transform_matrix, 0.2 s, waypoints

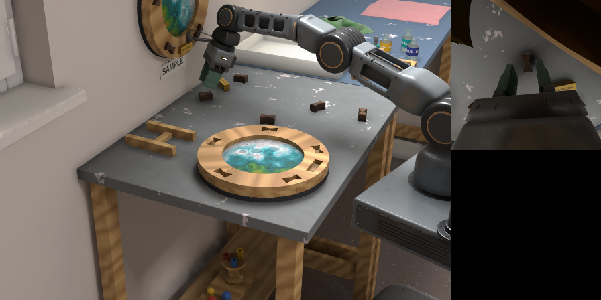R 736 95 58, 21 33 -92, 84 -54 0, 36. Base. Camera -475 1318 749, 60 -64 -47, -73 -68 -1
matrix: 0.497 0.842 0.210 0.736 0.774 -0.539 0.331 0.095 0.392 -0.002 -0.920 0.058; gripper: 0.036
base: 0.000 0.000 0.000

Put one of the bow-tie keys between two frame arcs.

matrix: 0.487 0.848 0.209 0.737 0.782 -0.530 0.328 0.095 0.389 0.003 -0.921 0.055
